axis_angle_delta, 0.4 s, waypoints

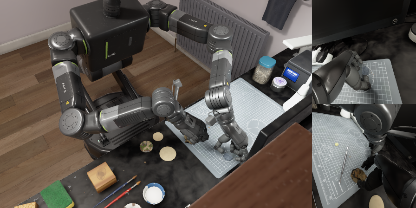R 617 9 31, -12 13 -98, 82 57 -3, 43, tips 15 18 124, 24 76 125, 6 76 125, -10 40 65, -21 39 59. L 753 64 4, 11 -27 -96, -93 -37 0, 26, tips 17 -19 106, 16 -76 108, 6 -44 74, -10 -40 66, -21 -40 59. Camera 972 -411 794, -54 39 -74, 59 81 0

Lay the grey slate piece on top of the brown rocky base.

right position: 0.0 0.0 -0.9; gripper: 4.4; thumb: 0.0 -0.1 0.0; index: 0.0 0.0 0.0; middle: 0.0 0.0 0.0; ring: 0.0 0.0 0.1; little: -0.1 0.0 0.0
left position: 0.0 0.0 -0.7; gripper: 2.6; thumb: 0.0 0.1 0.0; index: 0.0 0.0 0.1; middle: 0.0 0.0 0.0; ring: 0.0 0.0 0.0; little: 0.0 0.0 0.0
